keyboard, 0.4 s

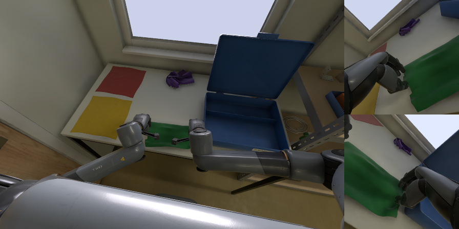R 97 634 316, 4 100 7, 11 -7 99, 25, tips 16 26 123, 25 67 124, 6 68 125, -15 69 121. L -122 634 343, 3 100 7, 0 7 -100, 26, tips 17 -26 124, 25 -68 125, 6 -68 125, -15 -69 121. Base. Head 10 56. Camera 1476, 0 83 56, 100 0 0

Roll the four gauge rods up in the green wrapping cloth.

R> a1 f11 s2 L> d1 f10 s3
